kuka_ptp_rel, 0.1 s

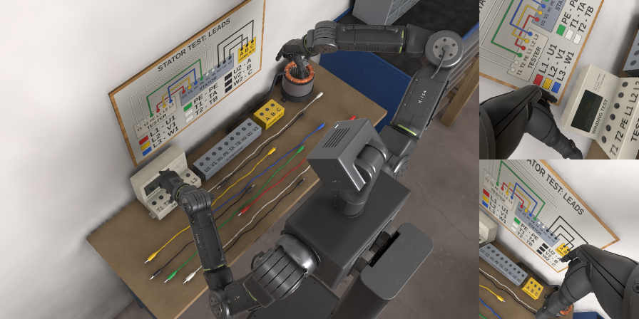R joints -10 125 21 117 100 -53 44, 482 -302 1313, 0 0 -100, 100 0 0, 61, tips 13 -11 103, 13 89 104, 5 37 63, -9 34 56, -18 32 51. L joints 13 15 -19 113 -4 -61 0, 570 164 1047, 46 23 -86, -86 36 -36, 61, tips 13 11 103, 13 -89 104, 5 -37 62, -8 -34 56, -18 -32 50. Torso joints 877. Base. Camera -102 523 2383, 37 -38 -85, -72 -70 1

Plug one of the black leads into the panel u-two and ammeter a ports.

R: PTP_REL {A1 -0.07, A2 0.01, A3 -0.01, A4 -0.01, A5 -0.04, A6 0.05, A7 0.01}
R: GRIP(60.8)
L: PTP_REL {A1 -4.08, A2 -1.03, A3 3.47, A4 0.24, A5 -3.28, A6 0.17, A7 -2.63}
L: GRIP(60.6)
